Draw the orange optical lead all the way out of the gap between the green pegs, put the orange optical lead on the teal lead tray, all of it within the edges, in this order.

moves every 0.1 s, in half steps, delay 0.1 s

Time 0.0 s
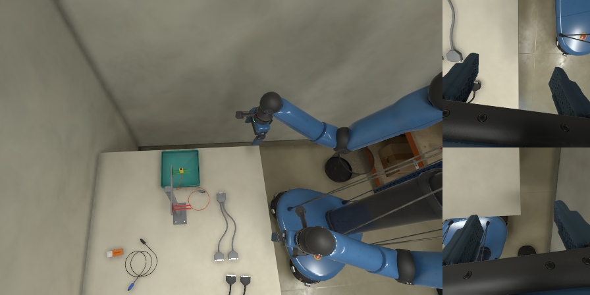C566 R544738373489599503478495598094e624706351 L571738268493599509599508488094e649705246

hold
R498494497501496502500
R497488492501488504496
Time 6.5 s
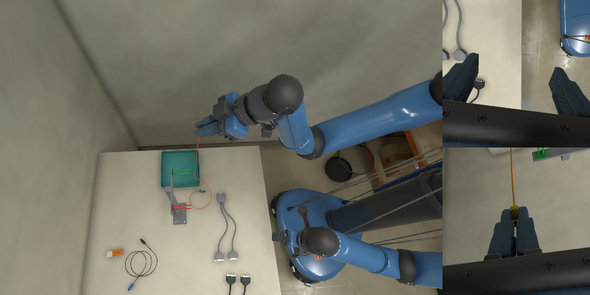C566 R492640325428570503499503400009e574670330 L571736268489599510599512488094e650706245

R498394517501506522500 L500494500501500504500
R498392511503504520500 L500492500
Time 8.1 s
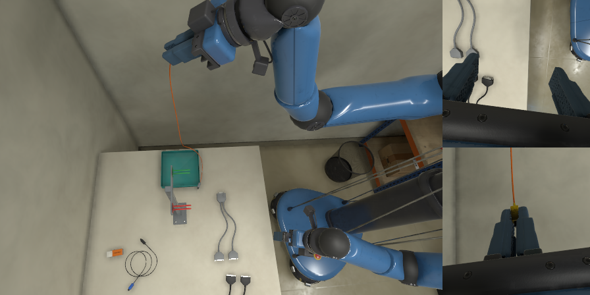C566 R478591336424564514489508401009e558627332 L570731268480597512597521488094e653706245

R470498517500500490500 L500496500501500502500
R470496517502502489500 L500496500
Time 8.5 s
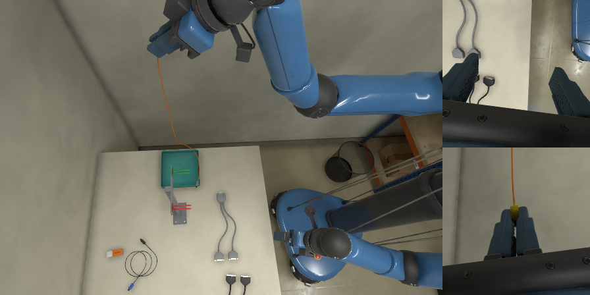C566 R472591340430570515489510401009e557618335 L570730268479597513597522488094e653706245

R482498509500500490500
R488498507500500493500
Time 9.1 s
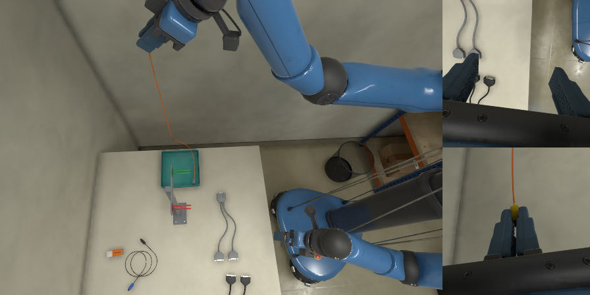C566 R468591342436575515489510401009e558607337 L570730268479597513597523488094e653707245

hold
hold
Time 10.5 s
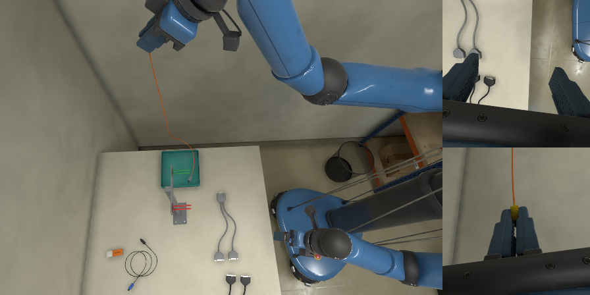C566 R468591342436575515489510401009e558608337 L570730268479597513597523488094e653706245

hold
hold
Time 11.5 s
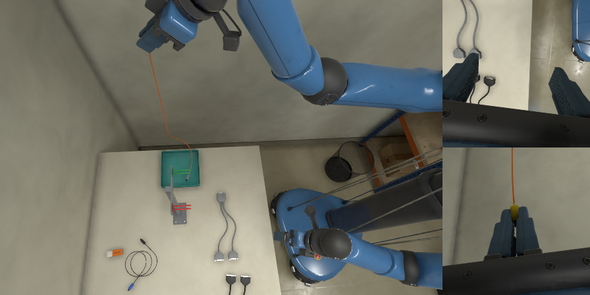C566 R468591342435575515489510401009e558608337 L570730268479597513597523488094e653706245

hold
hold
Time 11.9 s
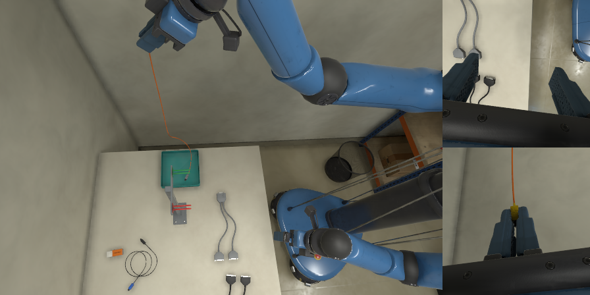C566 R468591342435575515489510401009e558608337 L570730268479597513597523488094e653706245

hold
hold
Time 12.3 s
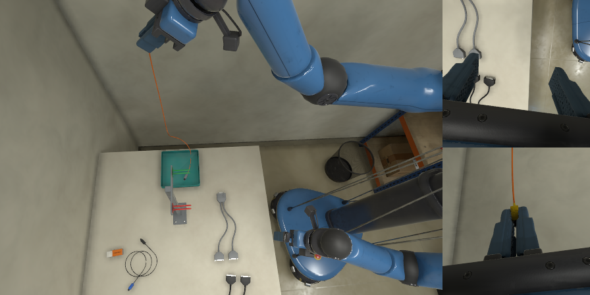C566 R468591342435575515489510401009e558608337 L570730268479597513597523488094e653706245

hold
hold
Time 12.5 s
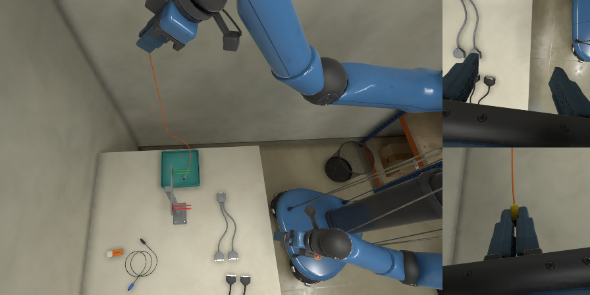C566 R468591342436575515489510401009e558608337 L570730268479597513597523488094e653706245

hold
hold
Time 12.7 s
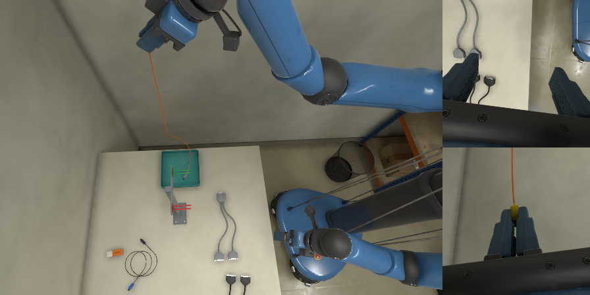C566 R468591342435575515489510401009e558608337 L570730268479597513597523488094e653706245

hold
hold
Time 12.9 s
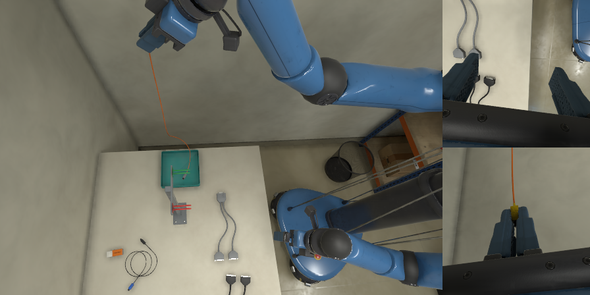C566 R468591342435575515489510401009e558608337 L570730268479597513597523488094e653706245

hold
hold
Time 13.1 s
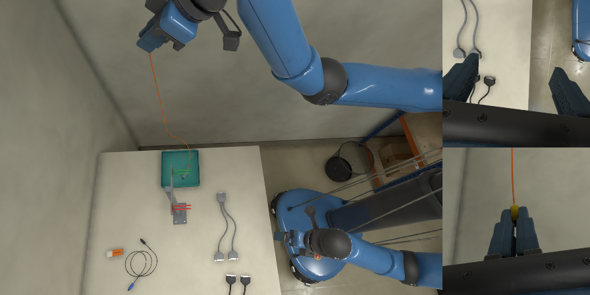C566 R468591342436575515489510401009e558608337 L570730268479597513597523488094e653706245

hold
hold
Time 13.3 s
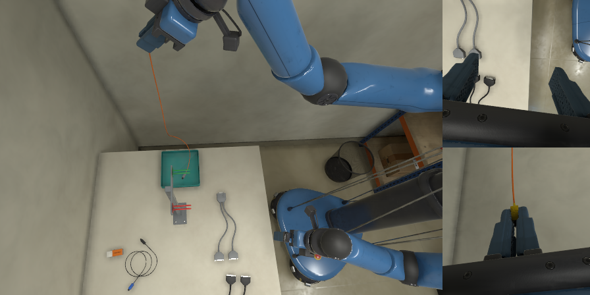C566 R468591342435575515489510401009e558608337 L570730268479597513597523488094e653706245

hold
hold
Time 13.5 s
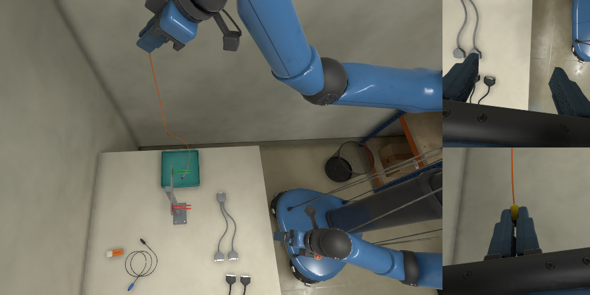C566 R468591342435575515489510401009e558608337 L570730268479597513597523488094e653706245

hold
hold
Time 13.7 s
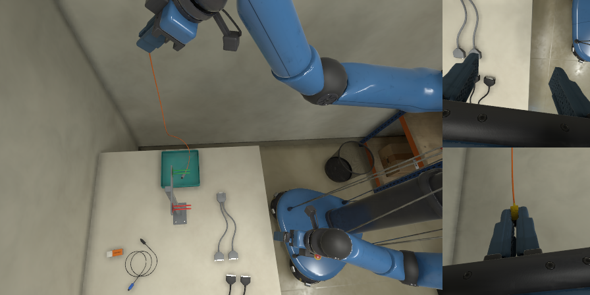C566 R468591342435575515489510401009e558608337 L570730268479597513597523488094e653706245

hold
hold
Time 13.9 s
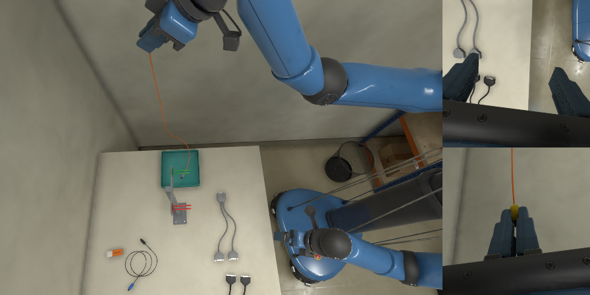C566 R468591342435575515489510401009e558608337 L570730268479597513597523488094e653706245

hold
hold
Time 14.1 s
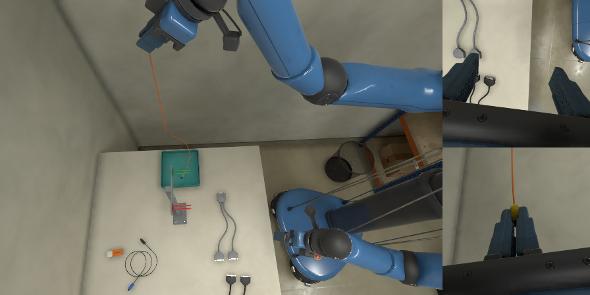C566 R468591342435575515489510401009e558608337 L570730268479597513597523488094e653706245

hold
hold
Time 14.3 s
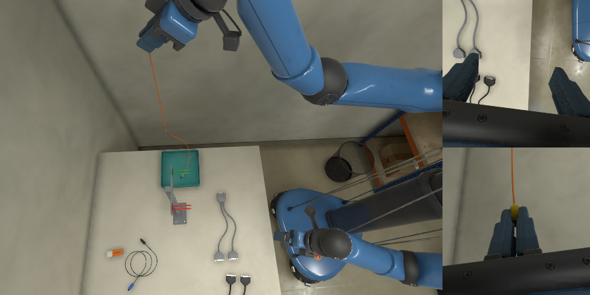C566 R468591342435575515489510401009e558608337 L570730268479597513597523488094e653706245

hold
hold
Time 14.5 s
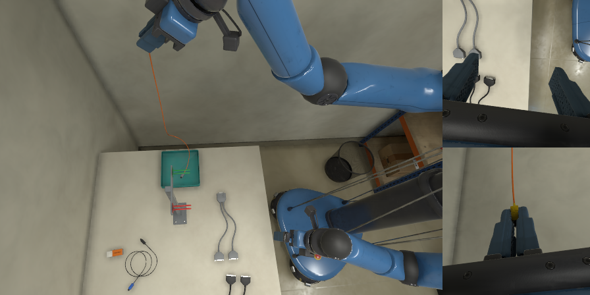C566 R468591342435575515489510401009e558608337 L570730268479597513597523488094e653706245

hold
hold
R494498502
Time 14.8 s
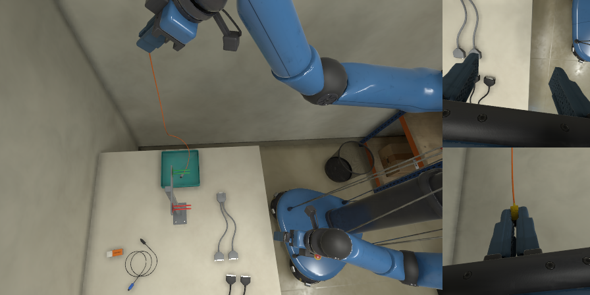C566 R468591342435575515489510401009e558608337 L570730268479597513597523488094e653706245

R488498504
R480498507
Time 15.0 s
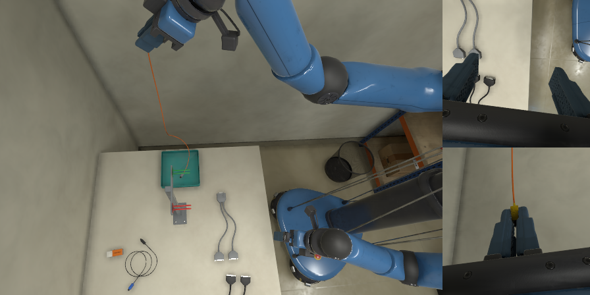C566 R467591342436575515489510401009e558607337 L570730268479597513597523488094e653706245

R476500508
R474498509
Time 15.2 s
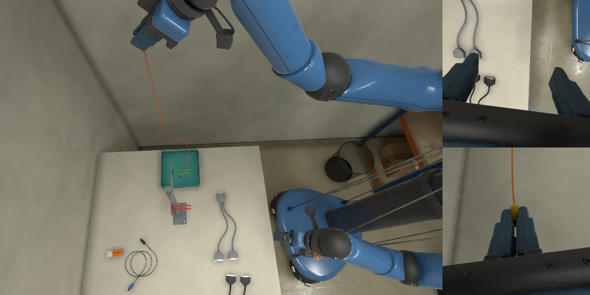C566 R464591343436575515489510401009e558605338 L570730268479597513597523488094e653706245

R474500509
R480498507
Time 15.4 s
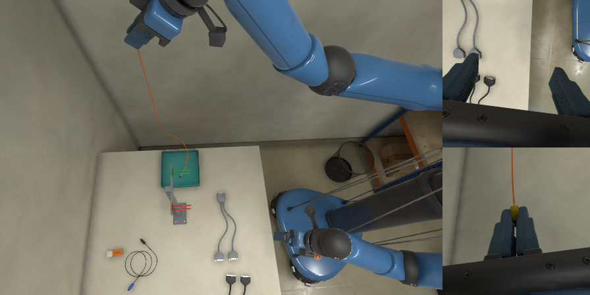C566 R461591344436575515489510401009e559601338 L570730268479597513597523488094e653706245

R486498505
R492498503
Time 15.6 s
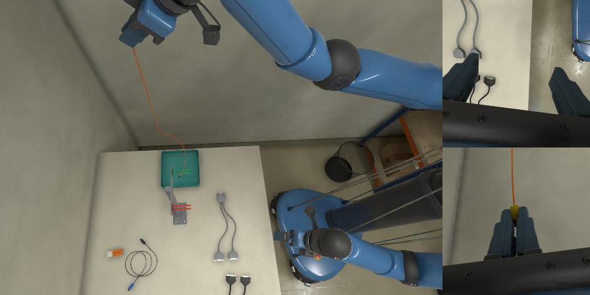C566 R459591344436575515489510401009e559597339 L570730268479597513597523488094e653706245

hold
hold
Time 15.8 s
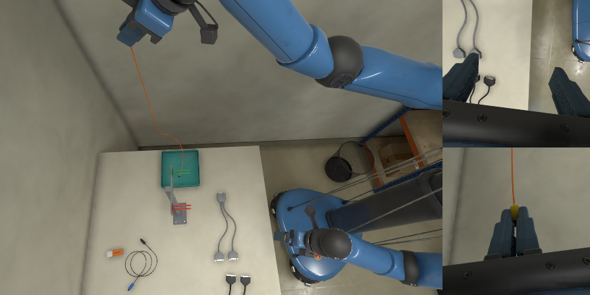C566 R459591345436575515489510401009e560596339 L570730268479597513597523488094e653706245

hold
hold
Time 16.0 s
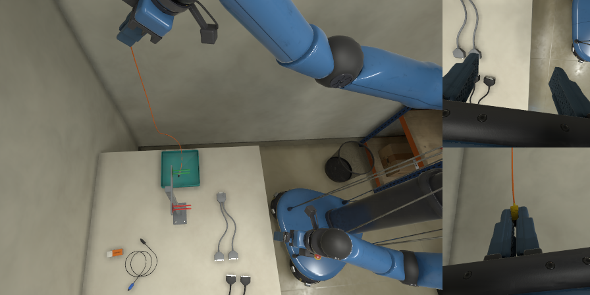C566 R459591345435575515489510401009e560596339 L570730268479597513597523488094e653706245

hold
hold
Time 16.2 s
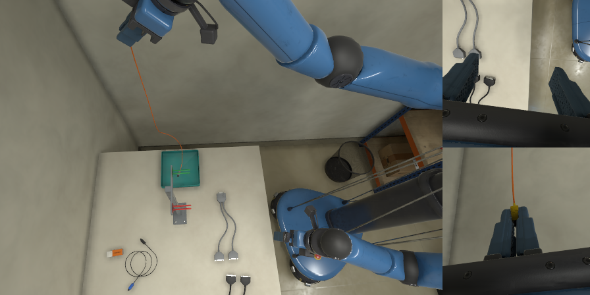C566 R459591345435575515489510401009e560596339 L570730268479597513597523488094e653706245

hold
hold
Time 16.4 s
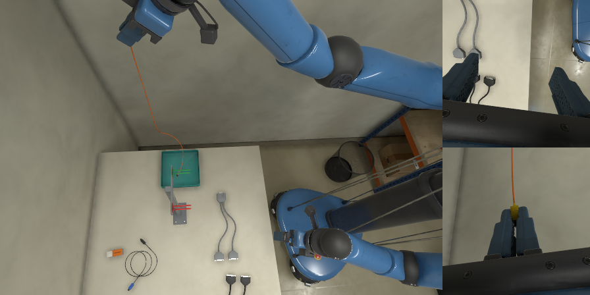C566 R459591345435575515489510401009e560596339 L570730268479597513597523488094e653706245

hold
hold
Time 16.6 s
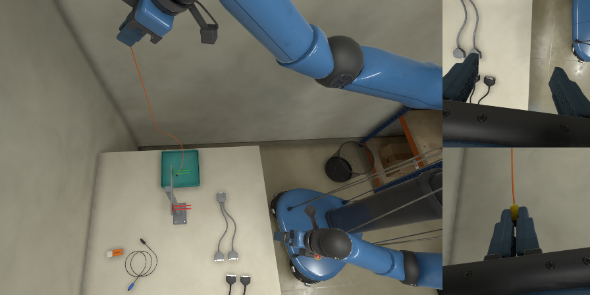C566 R459591345435575515489510401009e560596339 L570730268479597513597523488094e653706245

hold
hold
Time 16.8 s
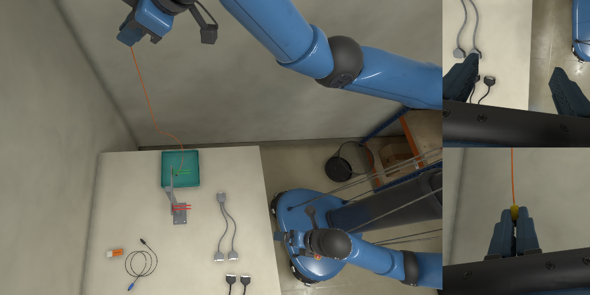C566 R459591345436575515489510401009e560596339 L570730268479597513597523488094e653706245

hold
hold
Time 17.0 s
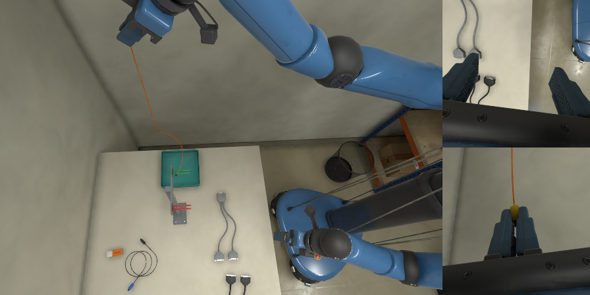C566 R459591345436575515489510401009e560596339 L570730268479597513597523488094e653706245

hold
hold
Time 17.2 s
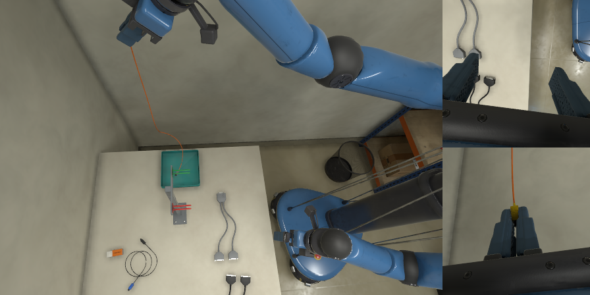C566 R459591345436575515489510401009e560596339 L570730268479597513597523488094e653706245

hold
hold
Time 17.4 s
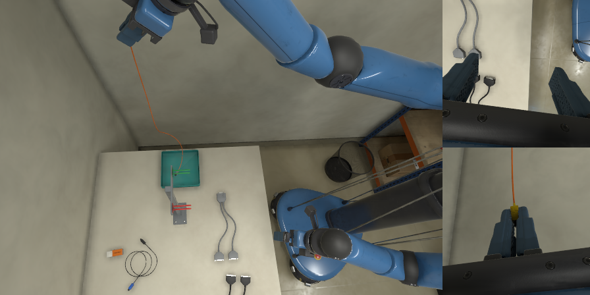C566 R459591345436575515489510401009e560596339 L570730268479597513597523488094e653706245

hold
hold
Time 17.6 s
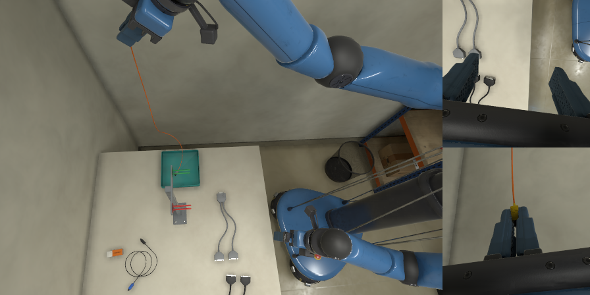C566 R459591345436575515489510401009e560596339 L570730268479597513597523488094e653706245

hold
hold
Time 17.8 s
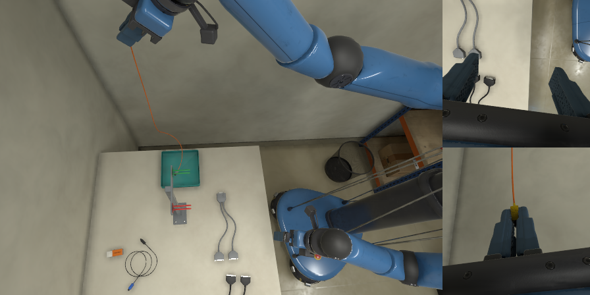C566 R459591345435575515489510401009e560596339 L570730268479597513597523488094e653706245

hold
hold
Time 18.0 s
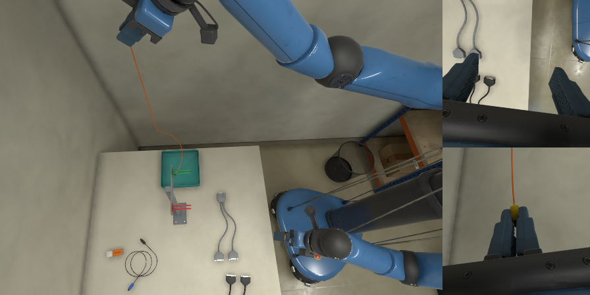C566 R459591345435575515489510401009e560596339 L570730268479597513597523488094e653706245

hold
hold
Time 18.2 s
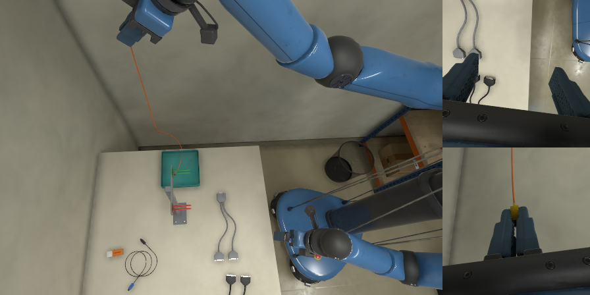C566 R459591345435575515489510401009e560596339 L570730268479597513597523488094e653706245

hold
hold
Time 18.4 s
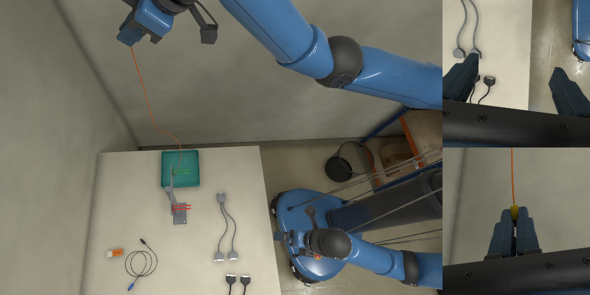C566 R459591345435575515489510401009e560596339 L570730268479597513597523488094e653706245

hold
hold
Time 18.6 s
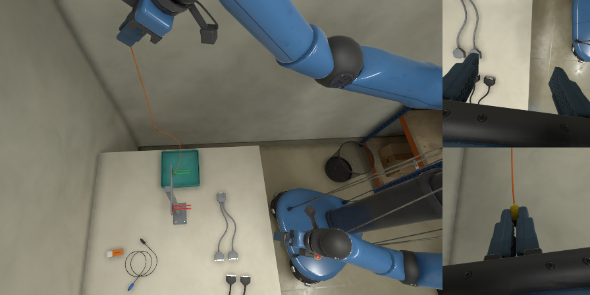C566 R459591345435575515489510401009e560596339 L570730268479597513597523488094e653706245

hold
hold
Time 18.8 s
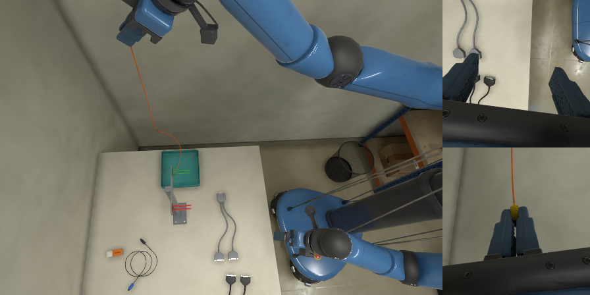C566 R459591345435575515489510401009e560596339 L570730268479597513597523488094e653706245

hold
hold
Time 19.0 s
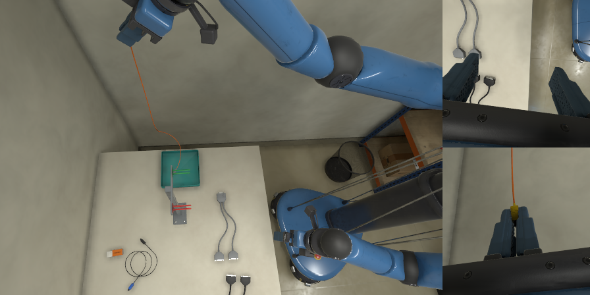C566 R459591345435575515489510401009e560596339 L570730268479597513597523488094e653706245

hold
hold
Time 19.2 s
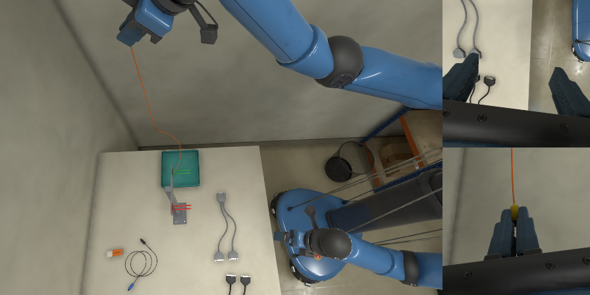C566 R459591345435575515489510401009e560596339 L570730268479597513597523488094e653706245

hold
hold
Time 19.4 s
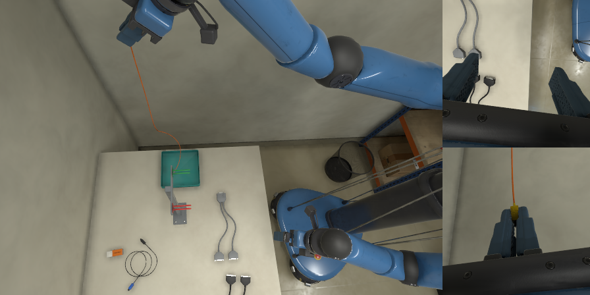C566 R459591345435575515489510401009e560596339 L570730268479597513597523488094e653706245

hold
hold
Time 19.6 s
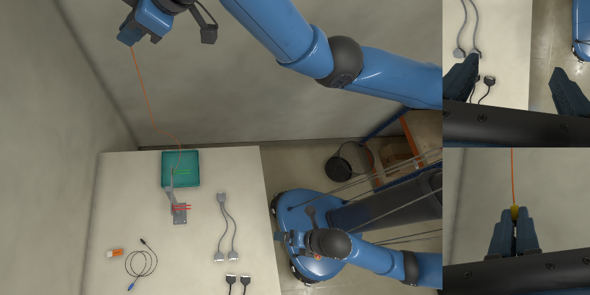C566 R459591345435575515489510401009e560596339 L570730268479597513597523488094e653706245

hold
hold
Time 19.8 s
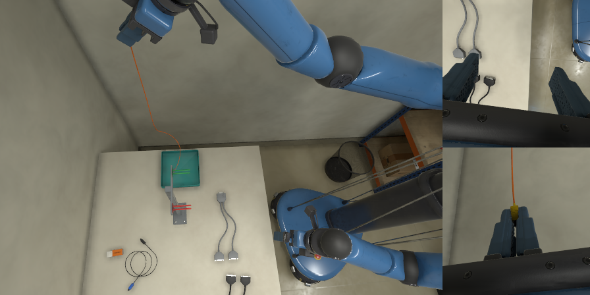C566 R459591345435575515489510401009e560596339 L570730268479597513597523488094e653706245

R500506500e500506500 L501506502e503508500
R500518500e500518500 L501518502e503518500
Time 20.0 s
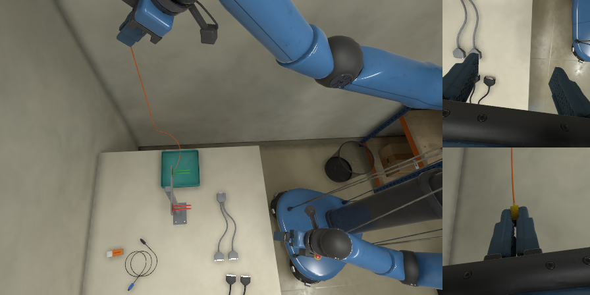C566 R459591345435575515489510401009e560596339 L570730268479597513597523488094e653706245

R500530500e500530500 L500530500e503532500
R500540500e499544498 L499542498e504540499
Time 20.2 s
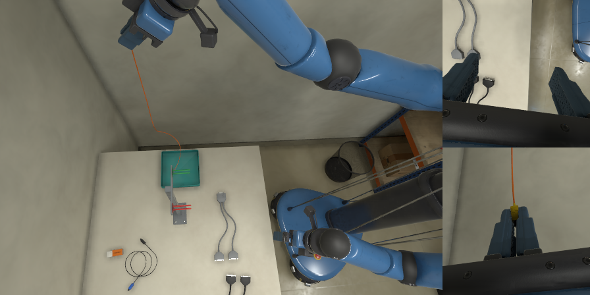C566 R459594345435575515489510401009e560598339 L570732268479597513597523488094e653708245

R500552500e496558498 L500552500e506542498
R500548500e497552500 L500546500e504542499
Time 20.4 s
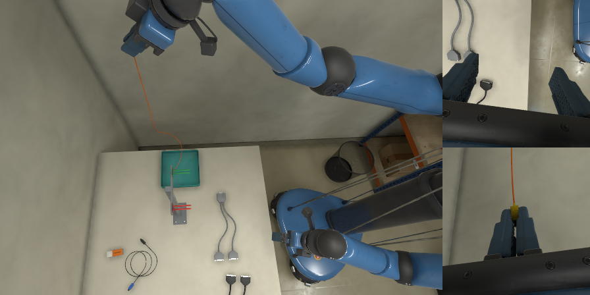C566 R459598345435575515489510401009e560602339 L570736268479597513597523488094e654712245

R502540499e500540500 L500538500e503542500
R503536500e502536499 L500536500500500503500e502542499
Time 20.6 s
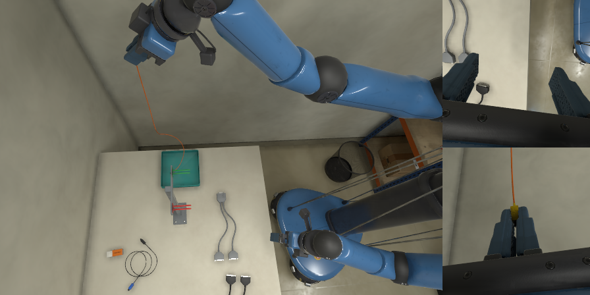C566 R458605345435575515489510401009e559609339 L570743268479597513597523488094e654717244

R503540500e500542500 L502540499e503542500
R503540500e500542500 L502540499500500500500e500540500
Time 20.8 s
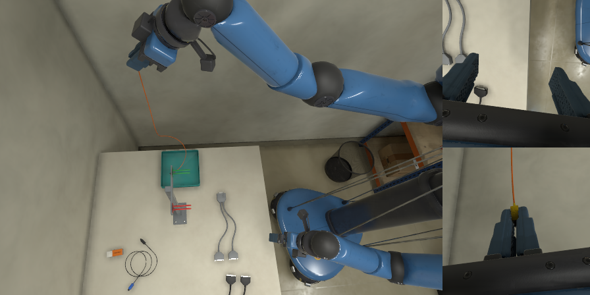C566 R458609345436575515489510401009e559613339 L570747268478597513596524488094e654722244

R500540500e500540500 L500538500e498540501
R500540500e500540500 L498540501e500540500
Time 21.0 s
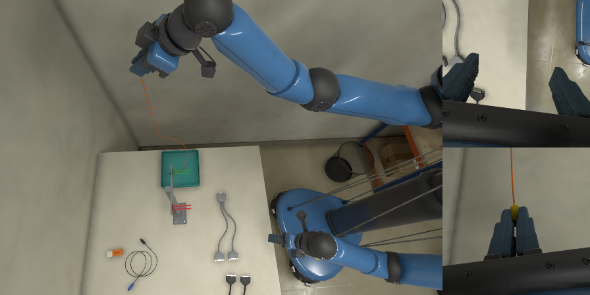C566 R459613345435575515489510401009e559618339 L570752268478597513597523488094e654726244

R500538500e500538500 L500540500e500540500
R500538500e500538500 L502538499e500540500
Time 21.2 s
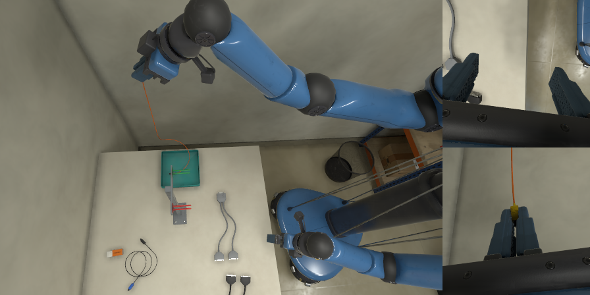C566 R459618345436575515489510401009e559622339 L570756268478597513597523488094e654731244

R503536500e500538500 L502536499e500540500
R503532500e502530499 L501532502e497540500
